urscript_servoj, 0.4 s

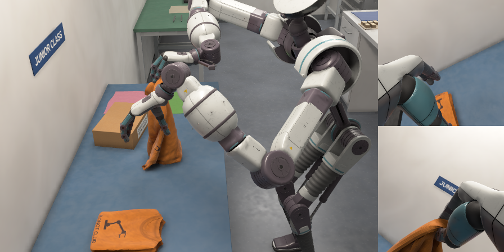R joints 135 36 -108 131 -164 82 -76, 714 18 1196, 69 9 -72, 72 9 69, 0, tips 17 43 153, 26 64 155, 6 63 156. L joints 78 42 -23 106 46 -101 28, 775 315 1126, 0 0 -100, -100 0 0, 119, tips 22 14 152, 30 -130 154, 6 -130 154. Torso joints 455. Base. Camera 759 1588 1892, -9 -86 -51, -99 13 -4
servoj([2.3612, 0.6223, -1.8840, 2.2805, -2.8696, 1.4299, -1.3204]) # right
rq_move(255) # right
set_thumb([0.017, 0.043, 0.153]) # right
set_index([0.026, 0.064, 0.155]) # right
set_middle([0.006, 0.063, 0.156]) # right
servoj([1.3652, 0.7345, -0.4044, 1.8492, 0.7947, -1.7614, 0.4956]) # left
rq_move(0) # left
set_thumb([0.022, 0.014, 0.152]) # left
set_index([0.030, -0.130, 0.154]) # left
set_middle([0.006, -0.130, 0.154]) # left
set_torso([0.455])
set_base([0.000, 0.000, 0.0000])

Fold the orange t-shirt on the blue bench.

servoj([2.6932, 0.5246, -2.1591, 2.2889, -2.8535, 1.3349, -1.0637]) # right
set_thumb([0.024, 0.073, 0.143]) # right
set_index([0.029, 0.044, 0.147]) # right
set_middle([0.007, 0.053, 0.150]) # right
servoj([1.3668, 0.7349, -0.4037, 1.8508, 0.7951, -1.7625, 0.4960]) # left
